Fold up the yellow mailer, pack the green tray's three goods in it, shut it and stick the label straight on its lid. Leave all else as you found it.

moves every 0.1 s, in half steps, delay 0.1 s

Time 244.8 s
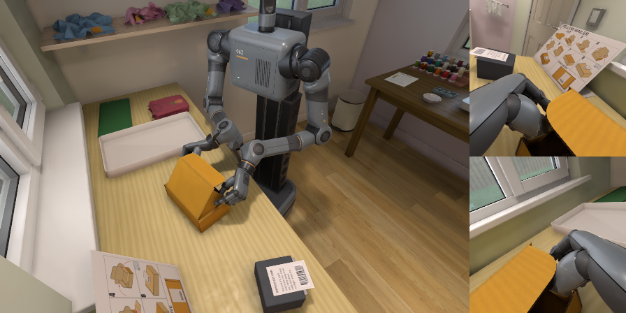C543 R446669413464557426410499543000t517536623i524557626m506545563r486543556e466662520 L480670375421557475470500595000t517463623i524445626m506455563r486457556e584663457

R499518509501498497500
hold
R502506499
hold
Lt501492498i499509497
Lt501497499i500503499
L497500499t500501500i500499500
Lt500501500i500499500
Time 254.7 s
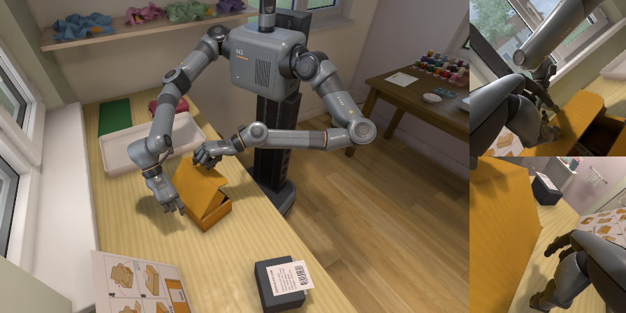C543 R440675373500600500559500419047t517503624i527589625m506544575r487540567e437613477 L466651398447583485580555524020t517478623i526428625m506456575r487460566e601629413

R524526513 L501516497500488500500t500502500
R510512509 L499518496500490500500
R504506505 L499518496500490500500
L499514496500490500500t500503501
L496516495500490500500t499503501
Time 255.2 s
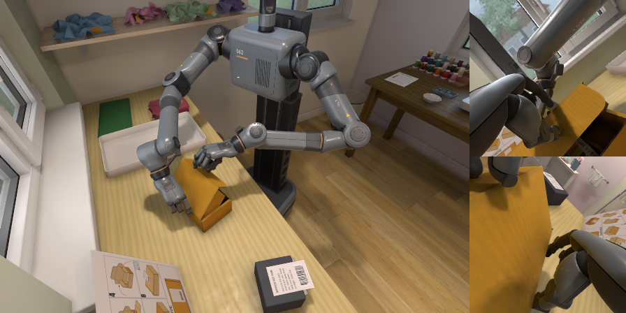C543 R444680375500600500559500419047t517503624i527589625m506544575r487540567e435616480 L467654398449583480577555532019t517478623i526428625m506456575r487460566e599636417

L494522494500490500500t499503501
L493524492500490500500
L493522492500492500500
L495520493500492500500
L499520496500490500500
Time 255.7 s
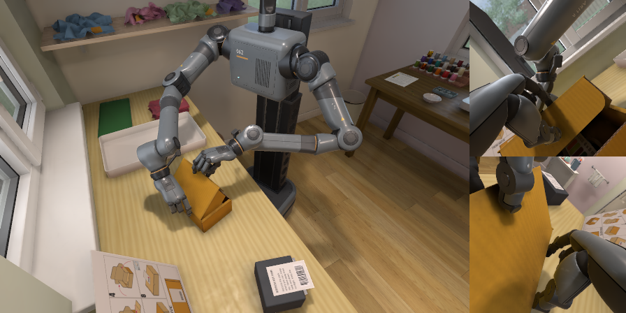C543 R444680375500600500559500419047t517503624i527589625m506544575r487540567e435616480 L466658396450583476574555538022t517481624i526428625m506456575r487460566e596642421

L503524501498490501500
Rt501501500 L506528504498490501500t500499500i500501500
L506528504500490500500
L505528502500490500500
L505528502500490500500t500498499
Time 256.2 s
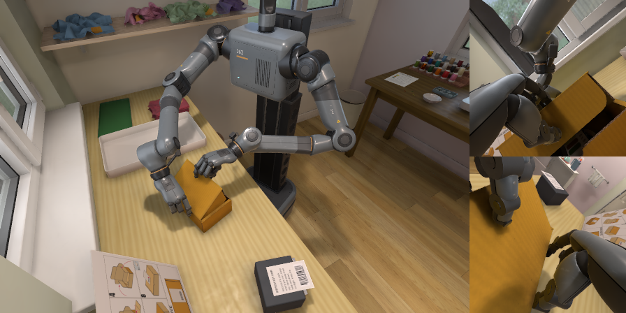C543 R444680375500600500559500419046t517504624i527589625m506544575r487540567e435616480 L466664397453583471570555545022t517481624i526428625m506456575r487460566e595648429

L505528502500492500500i500502500
L505526502
L504520501499498498500t500495500i500504500
Ri500499500 L502514499t501490499i500507499m500500498r500500498
Rt501500500 Lm500500497r500500497
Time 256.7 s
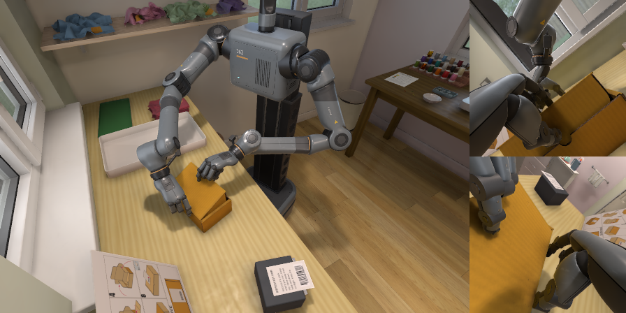C543 R444680375500600500559500419046t517504624i527589625m506544575r487540567e435616480 L468669398454583468567556549025t517483624i526427625m506456575r487460566e595652435

Lm500500497
Lm500500497r500500497
L499502496501500497500m500500497r500500497
Rt501499500 L501498497509500488500m500500497
L502496499517500477500m500500497r500499498
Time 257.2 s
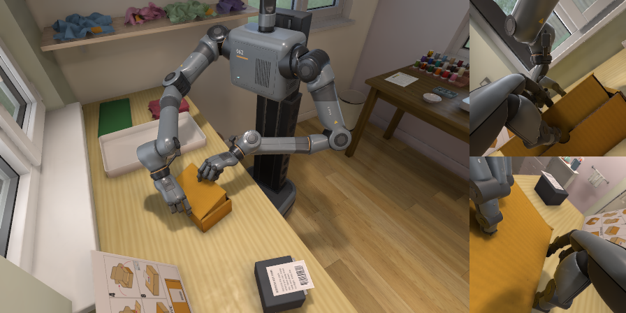C543 R444680375500600500559500419046t517504624i527589625m506544575r487540567e435616480 L468670398455584468568555549022t517481624i526428625m506456570r487460562e595652435

L503498501523500469500t500494499m500500497r500499498
Ri500500501 L503502503522500467500t500498499i500504499
L504506505519500470500t500501500i500503499m500500499e472476451
Rt499500500 L504512505517500475500i500501500m500500502r500500501
Ri500500499 L504518505510500486500m500500503r500500502
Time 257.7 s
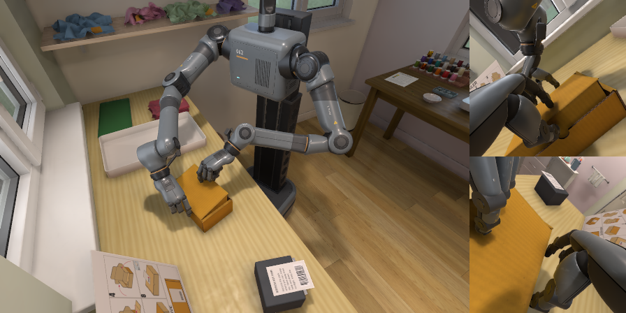C543 R444680375500600500559500419047t518503624i527589626m506544575r487540567e435616480 L470671399477596484578528556017t517476623i526430624m506456566r487459559e589646421

Ri500500499 L504520505t500502501i500499501m500501508r500501507
L503520503m500500506
L501514502m500500505
L500508500
hold
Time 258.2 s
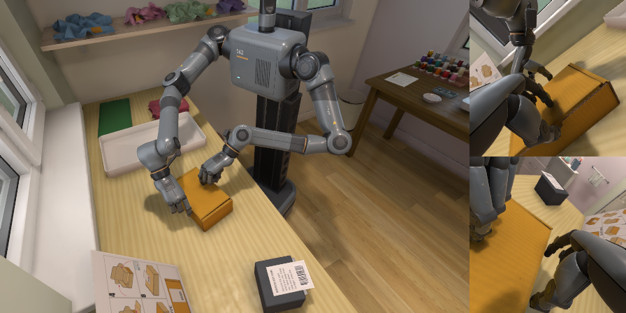C543 R444680375500600500559500419047t517503624i527589625m506544575r487540567e435616480 L471675400483598488580520557020t517479624i526428625m506456574r487460566e588645420

hold
L500500500i500501499
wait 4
L501500502
R500498500 L501504502
L501508502
L501512502i500500501
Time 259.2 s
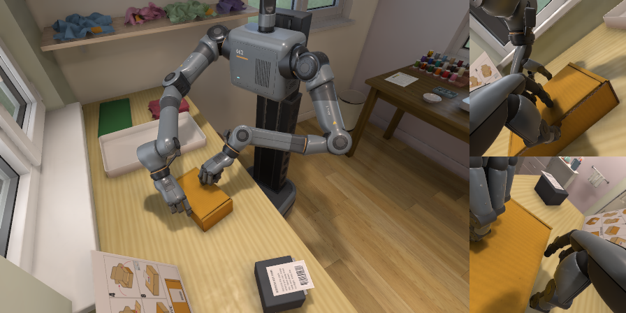C543 R444680375500600500559500419047t517503624i527589625m506544575r487540567e435616480 L471675400483598488580520557020t517479624i526428624m506456575r487460566e588645420

L501514502
L501512502
L500508500
hold
hold
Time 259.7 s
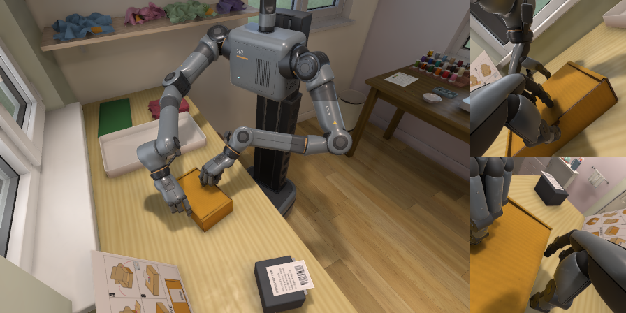C543 R444680375500600500559500419047t517503624i527589625m506544575r487540567e435616480 L471677401483598488579521557020t517479624i526428625m506456575r487460566e589646421

R494478494t500505500i499494500 L500482500
R488454489t500511500i499488500 L505456496500500500500
R483440493500502500500t500511500i499487500 L522442484493500509500
R480442505500506500500t500510500i499489500 L544446474487500517500
R475444526500514500500t500509500i499495500 L562450465482500526500
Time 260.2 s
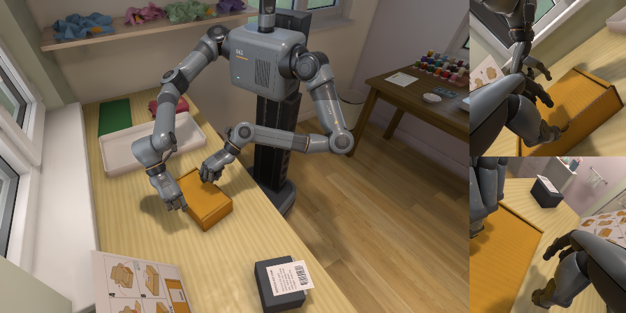C543 R443674374500600500559500419036t517510624i527581625m506544575r487540567e434613479 L472671400482598488579522557020t517479624i526428625m506456575r487460566e591644420

R469444549499522498500t500498500 L572452457479500531500
R463446562499528498500t501507499i499489498m500500498r500500498e429486581 L576452456475500532500
R464450560499526498500t500501500i500499500m500500501r500500499e443486573 L568456459477500530500
R479470537502516499500t500505500i500496500m500500501e470492542 L544474474486500520500
R496492512t500501500i501505501r500500501e492498513 L517494488494500508500
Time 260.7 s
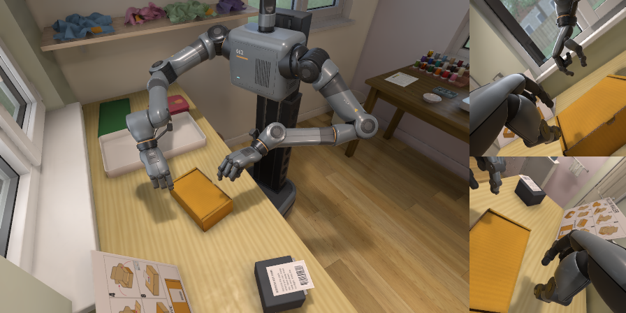C543 R435659384500600499544499410021t517519623i525568624m506544574r487540566e418610496 L488657389458586471570551550020t517479624i526428625m506456575r487460566e615637434

R501502497e500498500
hold
Ri500501500
hold
R501498502 L501498504
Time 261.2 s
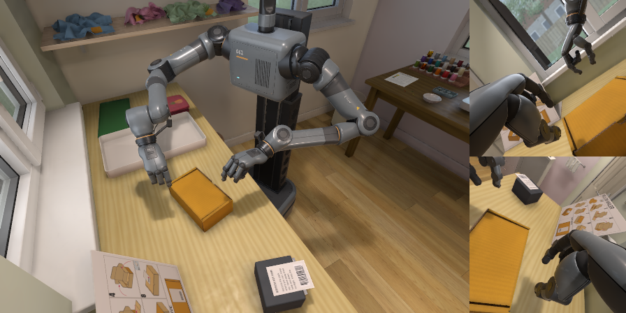C543 R433656387501600500540500408020t517521623i526572625m506544575r487540566e417609497 L492655386453582467566557548020t517479624i526428625m506456575r487460566e616638437

L501498504
Rt500499500
hold
R501498502
hold
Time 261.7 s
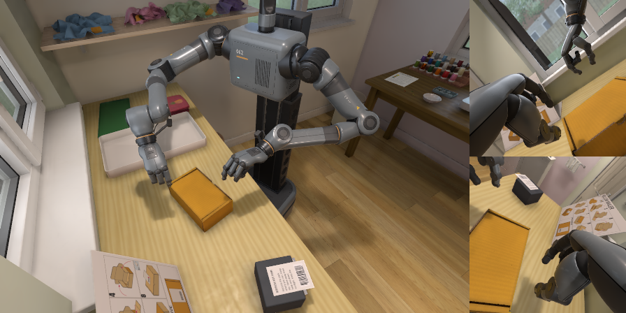C543 R433656387501600500540500408021t517521623i526572625m506544575r487540566e417609497 L492655387453582467566557548020t517479624i526428625m506456575r487460566e617638438

Lt500501500i500498500
Lt500508501i501490501m500499510r500501505
Lt500518501i502479501m500488532r500498526
Lt500527499i503471499m500458546r498472550
Lt500523498m500445538r496444548
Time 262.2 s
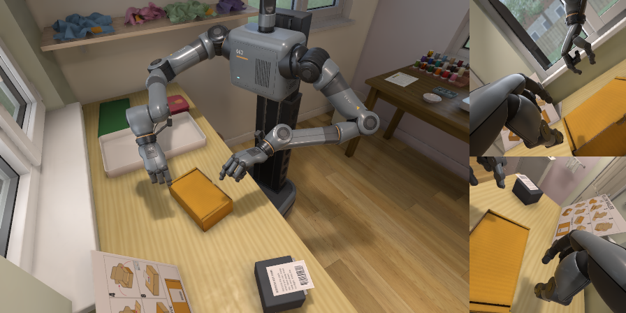C543 R433656387501600500540500408021t517520623i526572625m506544575r487540566e417609497 L492655387453582467566557548033t517487625i527418627m506455588r487461575e617638438

Lm500456517r496444527
Lt500509498i501495498m500479502r497464505
Lm500487499r499486499
R500500500 Lm500491499r499490498
Li500500501r499492499
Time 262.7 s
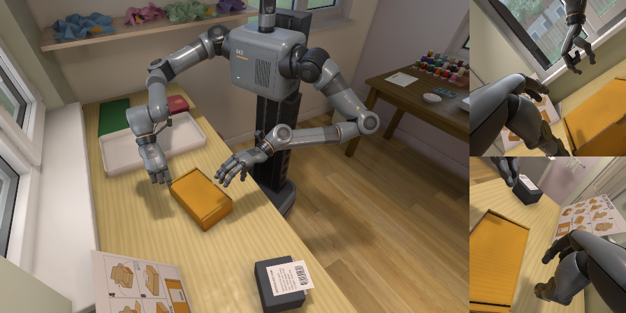C543 R433656387501600500540500408021t517520623i526572625m506544575r487540566e417609497 L492655387453582467566557548096t517512622i529395623m506396625r483400622e617638438

L515498488499502503500t500496501i499509501m500505499r500503499
L550494457495508510500t500490502i499515502m500512500r501511500
L581492431491512516500t500487502i499514501m500512500
L595492422490514519500t500486500i499512500m500512500r501511500
L595492420490514519500t500489500i499511500m500512500r501511500
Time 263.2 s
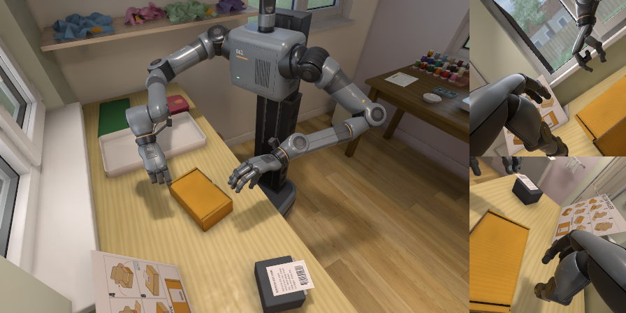C543 R433656387501600500540500408021t517520623i526572625m506544575r487540566e417609497 L504653376445576467564565541077t517501624i528410625m506405625r483405621e623633442

L592492418491512516500t500490500i499511500m500512500r501511500
L590490419494512513500t500489500i499512500m500512500r501511500
L591488421495514510500t500489500i499512500m500512500r501512500e509468478
L590488419497514510500t500490500i499511500m500512500r501512500
L588490420497514510500t500491500i499506500m500511500r501511500
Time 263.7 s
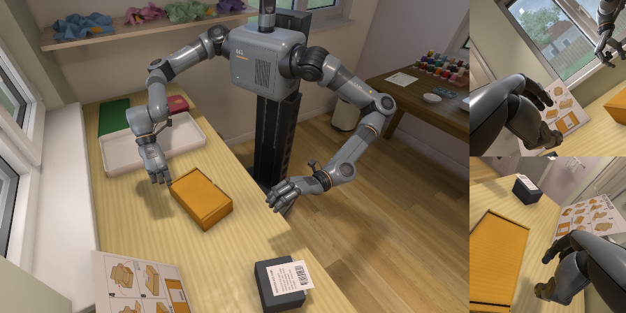C543 R433656387501600500540500408021t517520623i526572625m506544575r487540566e417609497 L526651357432567469560574530045t517486624i526426625m506422625r485422621e629624443

L588488420496514508500t500491500i500503500m500505500r501506500
L589488422497512503500t500500499i500502500m500501500r500504500
L587490422500512500500t500496499i500504499m500502500
L584490421499512498500t500497500i500500499m500502500
L577490424499512498500t500497500i500501500m500501500
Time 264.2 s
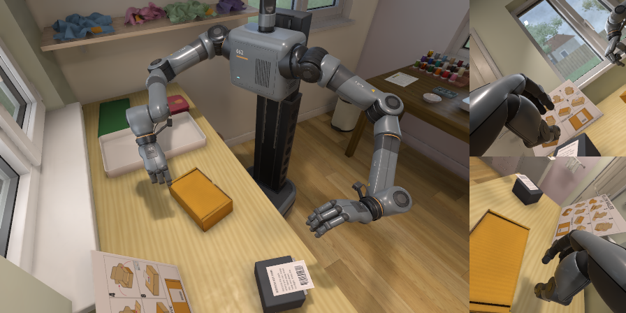C543 R433656387501600500540500408021t517520623i526572625m506544575r487540566e417609497 L552647333425562478559578520027t517477623i525435624m506432625r486433621e625617430

L559494432500512500500t500494499i500502499m500501499
L527502446500510500500t500499500i500499500m500499500
L482512462499508503500m500499500
L456516477497508503500m500500501
L469508490
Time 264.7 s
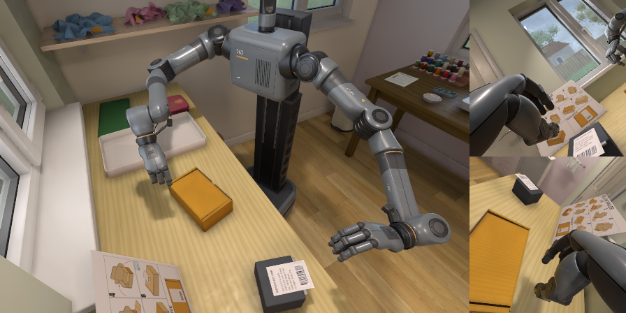C543 R433656387500600500540500408021t517520623i526572625m506544575r487540566e417609497 L558648319422560485559580512024t517473623i525434624m506432624r486433621e608618411

L491502499
hold
hold
hold
hold
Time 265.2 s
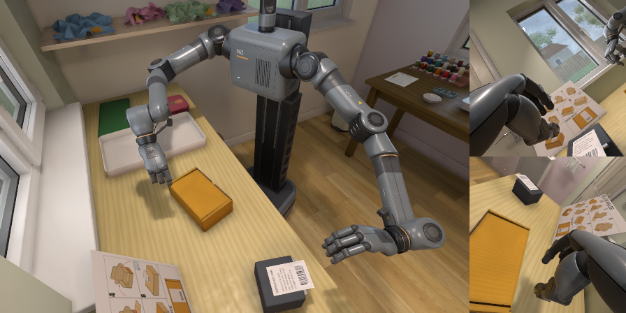C543 R434656387501600500540500408021t517520623i526572625m506544575r487540566e417609497 L556648319422560485559580511024t517473623i525433624m506433625r486433621e604620409

L497502499
L499502498
hold
hold
hold
L500502500
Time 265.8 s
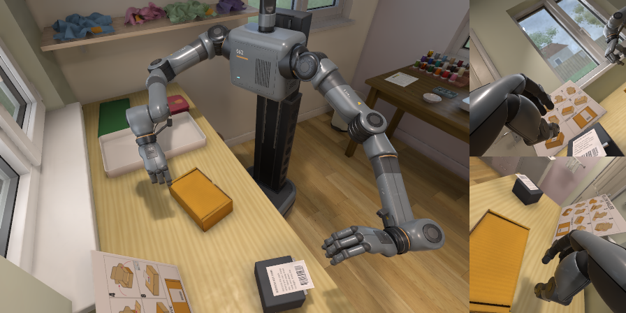C543 R433656387501600500540500408021t517520623i526572625m506544575r487540566e417609497 L556649318422560485559580511024t517473623i525433624m506433625r486433621e603620408

R500498500e498504501 L500506500e500510500
Re496510501 L500514500e503516501
Re496514501 L500522500e503522501
Re496514501 L500526500e500526500
Re496518499 L500530500e500532500
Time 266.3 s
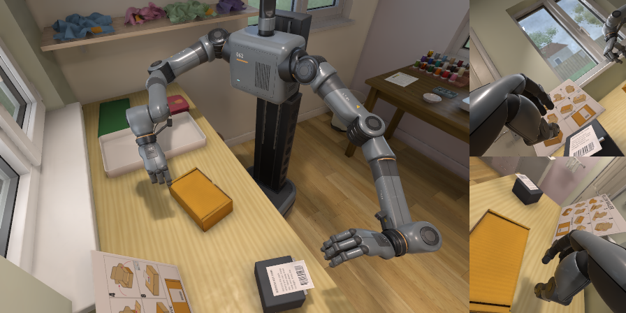C543 R433656387501600500540500408021t517520623i526572625m506544575r487540566e417611497 L556652318422560485559580511024t517473623i525433624m506433625r486433621e603623408

Re496520499 L500534500e500536500
Re496522499 L500538500e500540500
Re497524499 L500540500e500542500
Re497524499 L500540500e500542500
R498498501e497524499 L500540500e500540500
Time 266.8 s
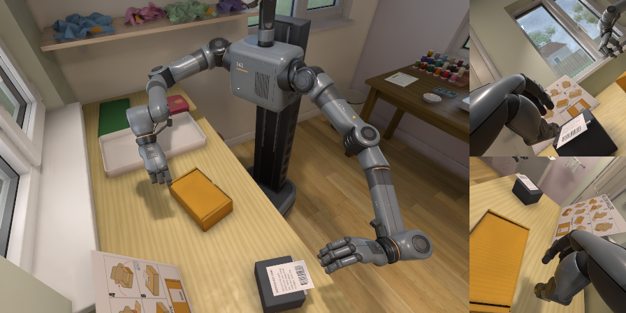C543 R434656387501600500540500408021t517520623i526572625m506544575r487540566e416617497 L556663318422560485559580511024t517473623i525433624m506433625r486433621e603633408

R498498501e497522499 L500540500e500540500
Re499520498 L500536500e500536500
R500500500e499518498 L501532502e501532502
Re499516498 L501526502e501528502
Re499514498 L500522500e500522500
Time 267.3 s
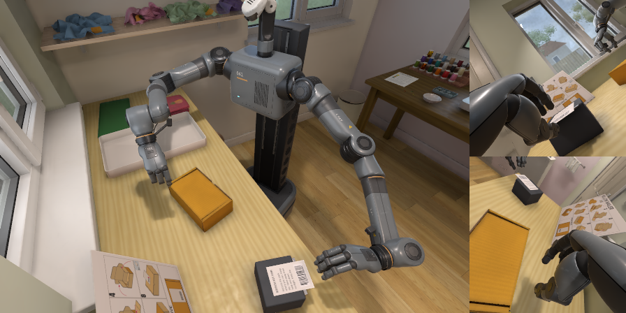C543 R433656387501600500540500408021t517520623i526572625m506544575r487540566e416622496 L556672318422560485559580511024t517473623i525433624m506433625r486433621e603643408

L498516501e500516500
R500502500 L498508501e500508500
hold
hold
hold
R500500500
